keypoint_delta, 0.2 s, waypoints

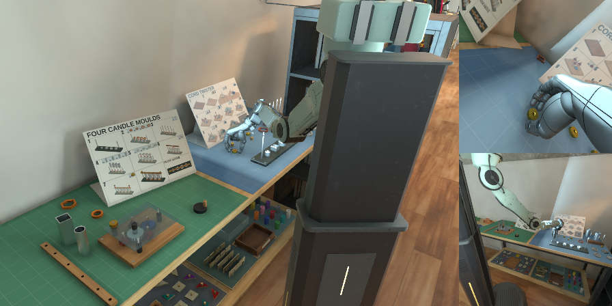R 51 800 1526, 0 100 0, -93 0 37, 34, tips 19 29 149, 31 82 150, 8 83 150, -13 49 80. Base. Camera 821, 1 47 88, 100 -3 0

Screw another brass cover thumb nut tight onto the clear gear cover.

R500500500495500502505500498t500505499i500497500m500497500r500500500 B500500500
